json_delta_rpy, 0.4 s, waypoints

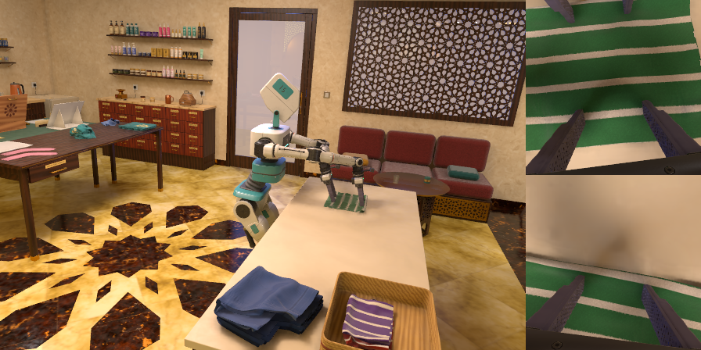R 666 -68 16, 25 0 -97, 0 -100 0, 86. L 490 -69 18, 37 0 -93, 0 -100 0, 86. Base. Camera 628 -2376 857, -24 92 -30, 96 27 5

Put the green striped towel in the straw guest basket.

{"right": {"position": {"x": 0.8, "y": -0.5, "z": -4.0}, "rotation": {"roll": 0.1, "pitch": 0.2, "yaw": 0.0}, "grip": 0.65}, "left": {"position": {"x": 1.3, "y": 0.6, "z": -3.0}, "grip": 0.65}, "base": {"forward": 0.2, "left": 0.0, "turn_left": 0.0}}
